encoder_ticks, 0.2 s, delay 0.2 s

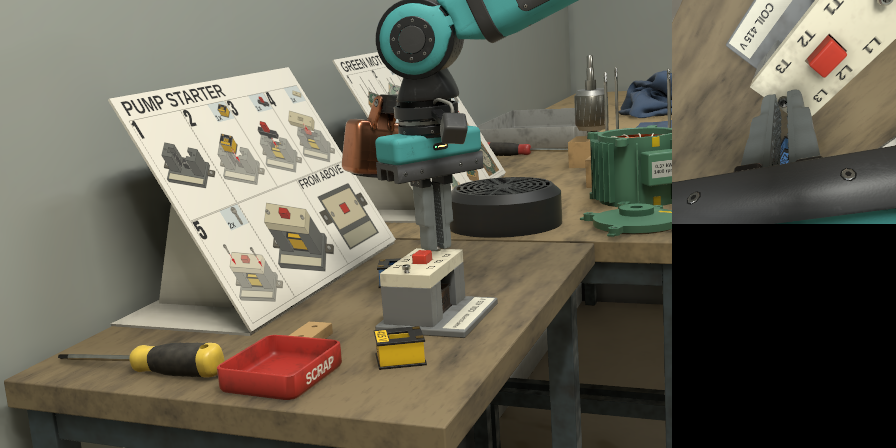R joints 4 6 106 0 68 46, 690 -46 838, -1 0 -100, 77 64 -1, 8. Camera 544 1021 1090, 23 -95 -21, -97 -22 -9
2094,2112,3257,2044,2824,2574,8

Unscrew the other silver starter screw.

2094,2110,3259,2044,2819,1922,0
